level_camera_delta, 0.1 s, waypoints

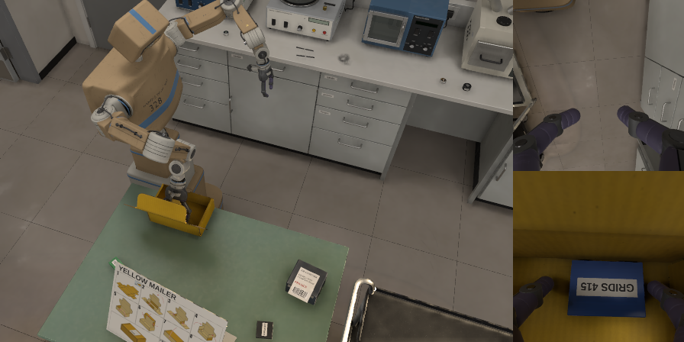R -326 1628 1003, -17 86 -48, -95 0 33, 100, tips 0 -56 146, 0 61 146. L 72 1503 1632, 18 98 -1, 36 -6 93, 39, tips 0 28 146, 0 -27 146. Base. Camera 2506, 1 79 61, 100 -1 0

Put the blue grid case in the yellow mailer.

R500477500500502500489t500505501i500488501 L500500500499500501501i500499500 B500500500
